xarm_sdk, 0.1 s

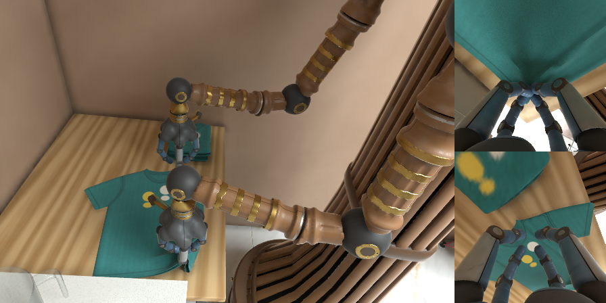R 597 -113 98, 0 0 -100, -29 96 0, 34, tips 0 -27 179, 27 0 179, 0 27 179, -27 0 179. L 507 222 49, 0 0 -100, 29 -96 0, 5, tips 0 13 174, 5 1 169, 3 -11 173, -12 -1 174. Camera 415 692 827, 1 -77 -63, -99 -10 12
right.set_servo_cartesian([597.2, -112.7, 97.5, -180.0, 0.0, -163.4])
right.set_gripper_position(150)
right.move_thumb(0.0, -27.5, 179.0)
right.move_index(26.7, 0.4, 179.0)
right.move_middle(-0.1, 26.5, 178.7)
right.move_ring(-26.6, 0.3, 178.7)
left.set_servo_cartesian([506.6, 222.5, 48.9, -179.8, 0.1, 16.7])
left.set_gripper_position(22)
left.move_thumb(0.0, 13.2, 174.2)
left.move_index(4.5, 1.5, 169.3)
left.move_middle(3.4, -11.4, 172.8)
left.move_ring(-11.9, -0.6, 173.6)

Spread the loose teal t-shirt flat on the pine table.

right.set_servo_cartesian([596.9, -112.7, 97.8, -180.0, 0.0, -163.4])
right.set_gripper_position(170)
right.move_thumb(0.0, -29.5, 179.1)
right.move_index(29.6, 0.4, 179.4)
right.move_middle(-0.1, 29.5, 179.2)
right.move_ring(-29.5, 0.2, 179.3)
left.set_servo_cartesian([506.5, 222.4, 48.7, -179.8, 0.1, 16.7])
left.set_gripper_position(0)
left.move_thumb(0.0, -5.6, 161.2)
left.move_index(-14.4, 0.5, 155.0)
left.move_middle(0.1, 14.6, 153.4)
left.move_ring(15.6, -0.4, 153.3)
